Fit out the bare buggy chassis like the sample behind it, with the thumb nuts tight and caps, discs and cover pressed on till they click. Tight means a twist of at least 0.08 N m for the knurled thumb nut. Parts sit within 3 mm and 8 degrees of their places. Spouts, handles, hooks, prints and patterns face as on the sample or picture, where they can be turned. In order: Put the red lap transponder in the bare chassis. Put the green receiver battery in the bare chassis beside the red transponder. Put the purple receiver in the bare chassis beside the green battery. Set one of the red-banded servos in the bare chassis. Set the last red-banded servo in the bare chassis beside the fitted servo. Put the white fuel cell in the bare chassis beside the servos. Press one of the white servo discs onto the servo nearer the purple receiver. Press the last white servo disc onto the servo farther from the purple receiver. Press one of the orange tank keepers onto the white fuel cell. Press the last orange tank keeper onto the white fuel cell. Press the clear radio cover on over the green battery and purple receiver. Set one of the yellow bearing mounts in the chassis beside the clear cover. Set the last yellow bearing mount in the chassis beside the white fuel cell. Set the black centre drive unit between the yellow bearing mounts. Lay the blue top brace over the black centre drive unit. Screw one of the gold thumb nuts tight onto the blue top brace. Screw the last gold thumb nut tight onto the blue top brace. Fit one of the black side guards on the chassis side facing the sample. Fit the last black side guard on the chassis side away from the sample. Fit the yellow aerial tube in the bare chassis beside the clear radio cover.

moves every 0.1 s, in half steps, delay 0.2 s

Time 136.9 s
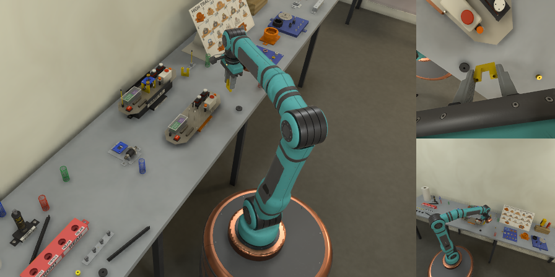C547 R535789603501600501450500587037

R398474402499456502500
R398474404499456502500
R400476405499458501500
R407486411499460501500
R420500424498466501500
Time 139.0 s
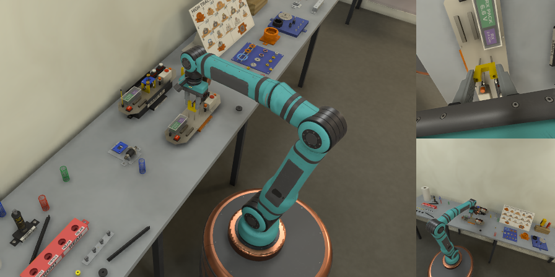C547 R500792571499600500414500551037

hold
R502514499
R502532499
R502548499
R503556498
R502548499
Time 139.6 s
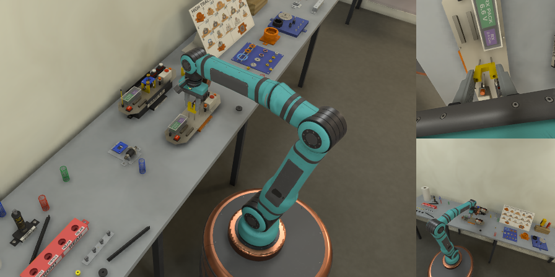C547 R500795571499600500414499551037

R502538499
R502520499
hold
hold
hold
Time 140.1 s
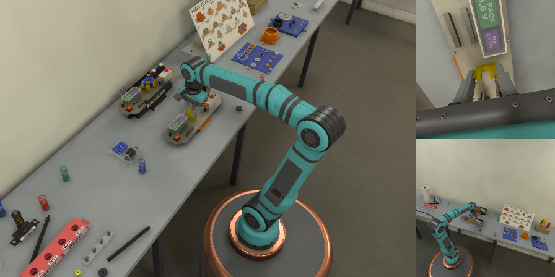C547 R500803571499600500414499551037

R502500499500500500510
R502500499500500500505
hold
hold
hold
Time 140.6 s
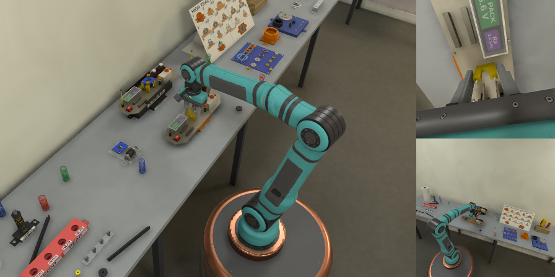C547 R500804571499600500414500551042

hold
R502480499
R500460500
R500440504500502500500
R501432513500506500500
R499446545500520500500
R494468579500534500493
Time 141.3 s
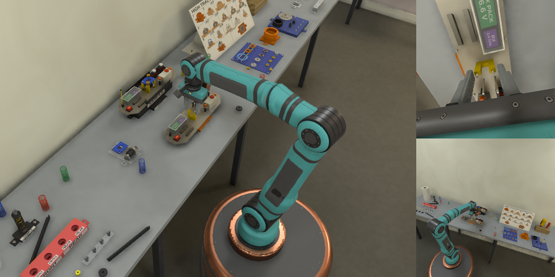C547 R500796572499600500414500552042

R492488610500548500500
R490498626500554500500
R489500634502558499493
R489502637501560499500
R489504638501560498495
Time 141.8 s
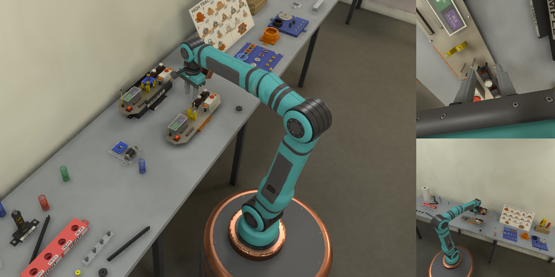C547 R498792596499600500438500579028

R490504638500560500500
R490504636500560500500
R489502634500560500500
R490502635503560499500
R490504634502560499500
